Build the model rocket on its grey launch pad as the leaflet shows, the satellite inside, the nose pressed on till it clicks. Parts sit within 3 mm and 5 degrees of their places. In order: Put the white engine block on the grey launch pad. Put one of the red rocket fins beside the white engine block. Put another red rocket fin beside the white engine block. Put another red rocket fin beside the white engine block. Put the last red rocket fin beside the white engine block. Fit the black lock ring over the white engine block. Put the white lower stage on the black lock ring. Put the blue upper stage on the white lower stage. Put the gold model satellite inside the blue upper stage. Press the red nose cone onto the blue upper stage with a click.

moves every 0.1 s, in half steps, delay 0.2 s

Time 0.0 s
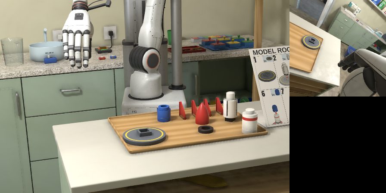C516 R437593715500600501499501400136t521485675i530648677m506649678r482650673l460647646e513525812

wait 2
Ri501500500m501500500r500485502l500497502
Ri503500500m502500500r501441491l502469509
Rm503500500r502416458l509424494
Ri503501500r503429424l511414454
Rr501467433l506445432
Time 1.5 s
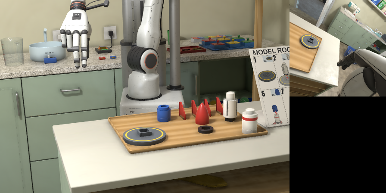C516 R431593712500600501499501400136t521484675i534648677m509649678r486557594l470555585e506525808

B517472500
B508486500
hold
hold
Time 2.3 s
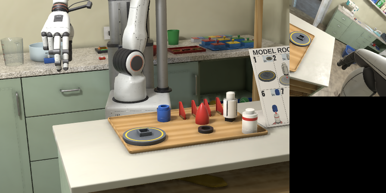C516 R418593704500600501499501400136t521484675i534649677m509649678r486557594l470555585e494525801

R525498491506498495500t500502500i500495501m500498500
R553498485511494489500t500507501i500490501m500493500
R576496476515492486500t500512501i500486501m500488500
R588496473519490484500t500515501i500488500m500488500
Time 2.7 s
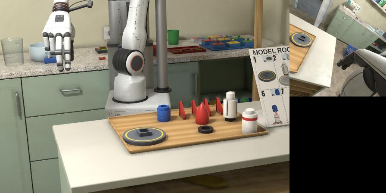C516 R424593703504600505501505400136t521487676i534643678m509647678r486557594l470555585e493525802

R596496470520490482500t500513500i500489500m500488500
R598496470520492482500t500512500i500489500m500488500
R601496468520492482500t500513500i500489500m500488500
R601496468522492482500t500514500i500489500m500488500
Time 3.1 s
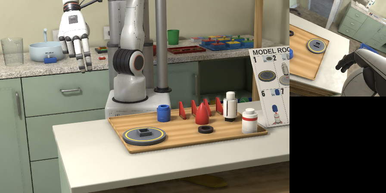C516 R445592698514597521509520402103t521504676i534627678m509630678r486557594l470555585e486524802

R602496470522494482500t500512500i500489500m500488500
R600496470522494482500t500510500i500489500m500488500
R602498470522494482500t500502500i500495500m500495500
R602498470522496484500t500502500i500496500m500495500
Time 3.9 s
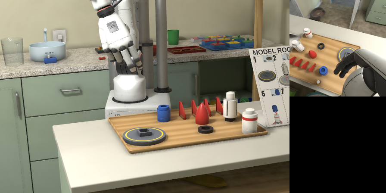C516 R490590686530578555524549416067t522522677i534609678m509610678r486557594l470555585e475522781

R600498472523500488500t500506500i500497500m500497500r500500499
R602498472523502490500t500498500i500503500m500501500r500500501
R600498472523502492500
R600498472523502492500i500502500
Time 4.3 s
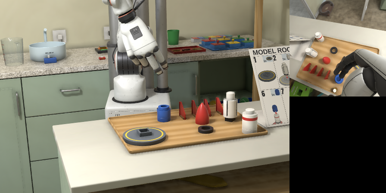C516 R513589681533565568528562427060t522526676i534607678m509608678r486557593l469555584e476525765

R602498472523502492500l501500500
R602498474523502494500
R600498474524504496500
R600498474524506496500
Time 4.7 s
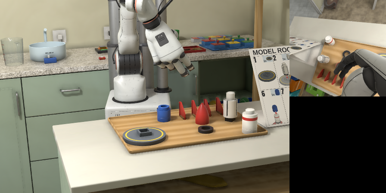C516 R535588675535551579530573439064t521524676i534609678m509609677r486557594l470555584e482531748

R598498474522506496500
R594498477522504498500
R586498479520504498500
R572498481516506498500
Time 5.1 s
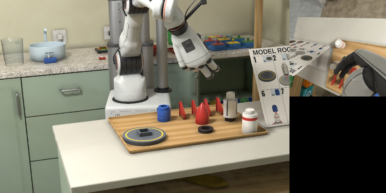C516 R557587670538536585529583452064t521524676i534609678m509609677r486557594l470555584e491543732

R559496486514506499500
R545496489512504499500
R523498494
hold
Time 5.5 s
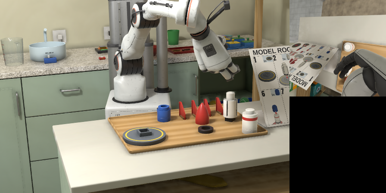C516 R572587666540528588527588460064t521524676i534609678m509609677r486557594l470555584e499555722

hold
hold
hold
hold
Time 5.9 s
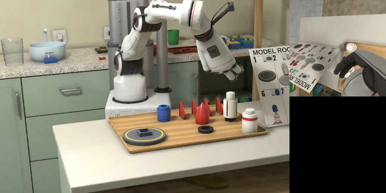C516 R573587666540526588527588461064t521524676i534609678m509609677r486557594l470555584e499556721

R498496502
R496494502
hold
hold
hold
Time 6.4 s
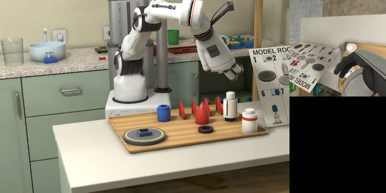C516 R572586666540527587527588461064t521524676i534609678m509609677r486557594l470555584e499555721

R501498506488496499500
R501496512476490496500
R502494518464486498500
R500496520454486499500
R502494522448488501500
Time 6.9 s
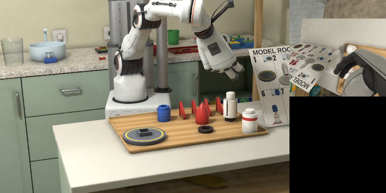C516 R573587667536536586531582452064t521524676i534609678m509609677r486557594l470555584e499549727

R502496524446490505500
R503500526445492512500
R503502528441494514500
R503504530441496516500
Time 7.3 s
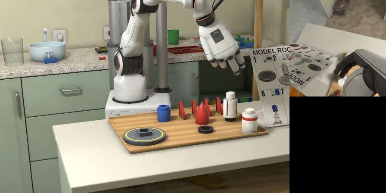C516 R573588671527567569536560428064t521524676i534609678m509609677r486557594l470555584e495534746

R501510532442500520500
R501518532442504524500
R503526530444506524500
R505546526450508523500
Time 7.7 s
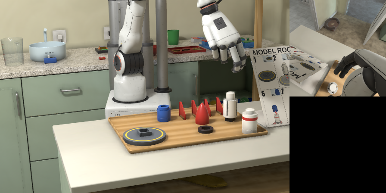C516 R573592675515592535532529410064t521524676i534609678m509609677r486557594l470555584e489525769

R504564524460508520500
R504572516475504513500
R501568506
R498558500
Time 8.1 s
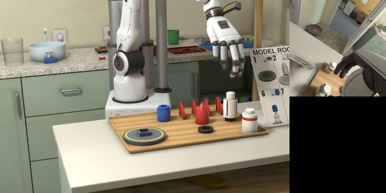C516 R573604678501600502525502403064t521524676i534609678m509609677r486557594l470555584e485523778

R498544500
R498524500
hold
hold
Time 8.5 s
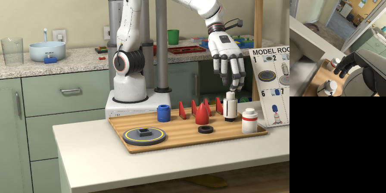C516 R573616678500600501525501403064t521524676i534609678m509609677r486557594l470555584e487523777

hold
R493516493
R491538487498502498500
R493554489
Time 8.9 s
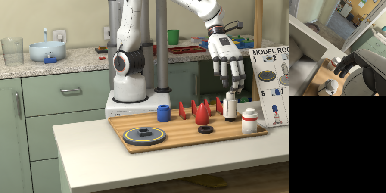C516 R573617677500600500525500403064t521524676i534609678m509609677r486557594l470555584e487524776

R496554496
R498548500500500500500
R498538502
R498520502
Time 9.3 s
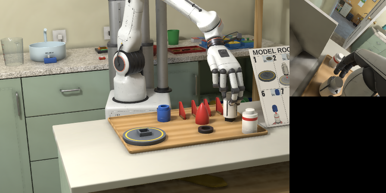C516 R572629676500600500524500403064t521524676i534609678m509609677r486557594l470555584e490524773

hold
hold
hold
Rt500503500i500498500m500498500
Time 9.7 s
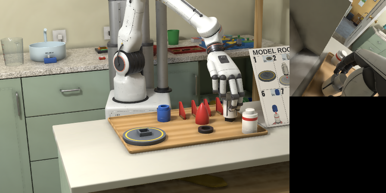C516 R572632676500600500524500403064t521524676i534609678m509609677r486557594l470555584e491525772

Rt500505500i500495500m500496500
hold
Rt500504500i500496500m500496500
Rt500503500i500496500m500496500
Ri500496500m500496500
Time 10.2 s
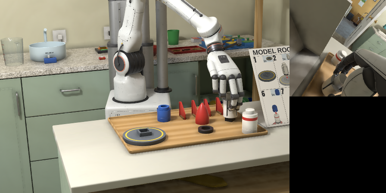C516 R572632676500600500524500403055t522528676i534604678m509605677r486557594l470555584e491525773

Rt500503500i500496500m500496500
Rt500503500i500496500m500496500
Rt500499500i500501500m500496500
Ri500501500m500496500
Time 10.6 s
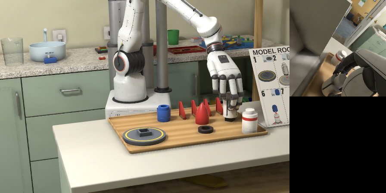C516 R572632676500600500524500403048t522531676i534600678m508600677r486557594l470555584e491525773

Rm500496500
Rt500503500i500499500m501500500
Rt500511499i499495499m500498499r500500497l500501498
Rt501518497i499492499m500495498r500500496l501500496
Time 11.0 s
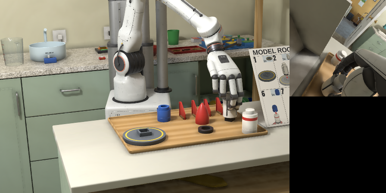C516 R572632676500600500524500403049t522529676i534601678m509597678r486557594l470555584e491525773

R498496500t501518496i499491498m500492497r500500496l501501496
R498480500t501518496i499490498m500490497r500500496l501501496
R498462500r500500496l501501496
R498452502i499490498r500501496
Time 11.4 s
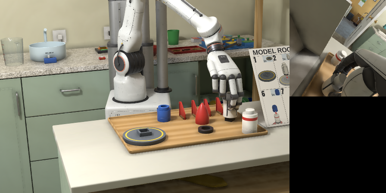C516 R572630676500600500524500403044t521533676i534600678m509597677r486557589l470556580e491525773

R498454502r500501496l500501497
R498470502r500501496l500501497
R498488502
Rr499501496l500501497
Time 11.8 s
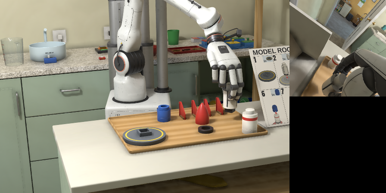C516 R572621676500600500524500403044t521533676i534599678m509597677r486558584l470558576e488524775

hold
hold
Rt502517496r500502499l500501499
R498486500
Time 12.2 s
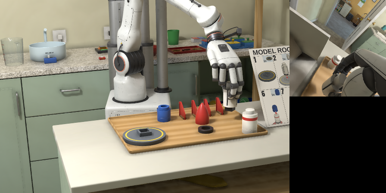C516 R572621676500600500524500403044t521533676i534599678m509597677r486559580l469559573e488524775

R496462498
R483440494500494500500
R462432486500488500500
R439448474500482498500
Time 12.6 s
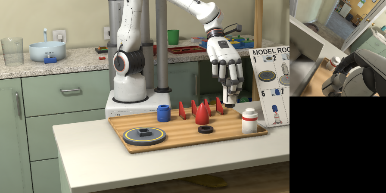C516 R571615675500600500526500403044t522533676i534599678m509597677r486560580l469560572e486523777

R418476464500474498500
R410498461500472500500
R412502461498474500500
R416504462498474500500
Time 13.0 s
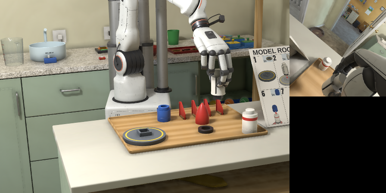C516 R555608668501600500543500410044t522533676i534599678m509597677r486560580l469560572e480523780

R418506464498474500500
R418506464498474500500
R414506462500474500500
R405506459500472500500
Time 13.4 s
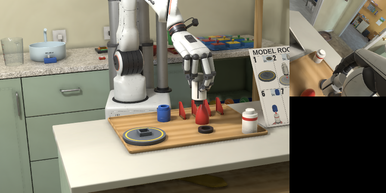C516 R538610660501600500560499420044t522533676i534599678m509597677r486560580l469560572e479523779

R405508457500470500500
R405508457500470500500
R405508459500470500500
R405508459498470500500
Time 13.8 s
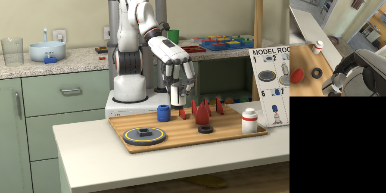C516 R517611650502600500576498435044t522533676i534599678m509597677r486560580l469560572e478524768

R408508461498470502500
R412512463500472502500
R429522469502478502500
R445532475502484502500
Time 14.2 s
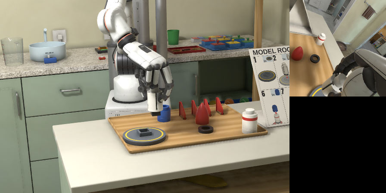C516 R497614641503600500589497454044t522533676i534599678m509597677r486560580l469560572e473529753

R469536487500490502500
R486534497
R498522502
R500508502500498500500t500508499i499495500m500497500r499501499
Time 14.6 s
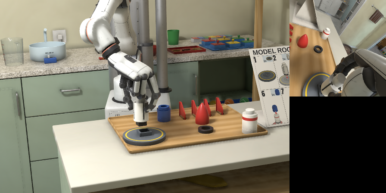C516 R489621637503600501592498461024t523545673i533592676m509589675r486560580l469560572e470533744

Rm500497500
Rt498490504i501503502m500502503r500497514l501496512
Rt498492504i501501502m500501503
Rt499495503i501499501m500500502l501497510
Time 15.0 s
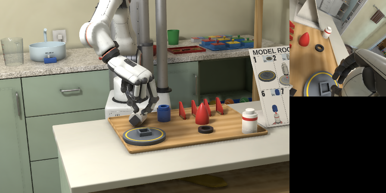C516 R489622637503600501593498462016t522550673i532588677m509587675r486559582l469558574e470534743

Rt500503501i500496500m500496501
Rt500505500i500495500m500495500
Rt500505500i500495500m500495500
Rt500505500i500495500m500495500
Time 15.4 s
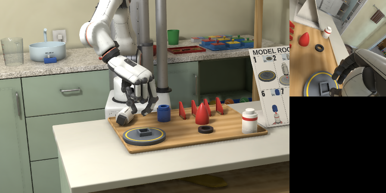C516 R489622637503600501593498462018t521546677i533587678m509585678r486557594l470555584e470534744

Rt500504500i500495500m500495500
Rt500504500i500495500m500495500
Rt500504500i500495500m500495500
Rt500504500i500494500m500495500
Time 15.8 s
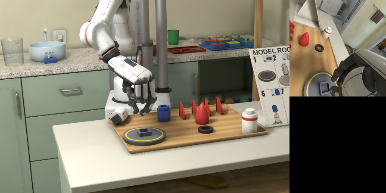C516 R490622637503600501593498462006t522552677i533580678m509578678r486557594l470555584e470534744

Rt500504500i500495500
R495498513498498500500t500494500i500507500m500509500
R485498534494498503500t500487500i500515500m500516500
R475498557488496505500t500482500i500518500m500520500
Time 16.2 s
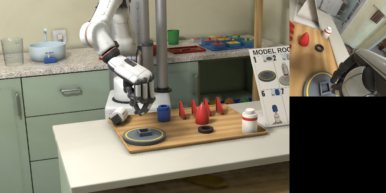C516 R489622638503600501593498463000t522555677i534576678m509576678r486557594l470555584e470533744

R471498571486494505500t500482500i500519500m500519500
R466498582487494507500t500482500i500518500m500518500
R463500588485494508500t500485500i500515500m500514500
R463500590485494508500
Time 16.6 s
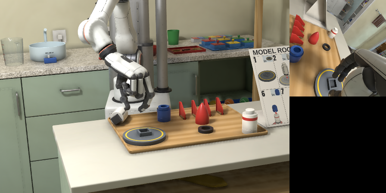C516 R483622652499600491594498466046t522533677i533600678m509601678r486557594l470555584e471526761

R461500590485492508500
R461500590485492508500
R462500586487494507500
R468506578489494507500
